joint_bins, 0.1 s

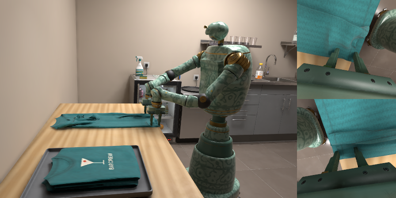R joints 64 15 -77 66 89 -97 -12, 525 -96 16, 0 0 -100, 100 2 0, 42. L joints 44 6 -39 70 67 -120 -15, 522 109 17, 1 0 -100, -100 -2 -1, 42. Torso joints 346. Base. Camera 859 1451 523, -20 -95 -24, -98 19 5

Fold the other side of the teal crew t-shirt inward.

127 130 127 133 128 127 131 98 126 129 128 132 129 126 130 97 128 128 128 128
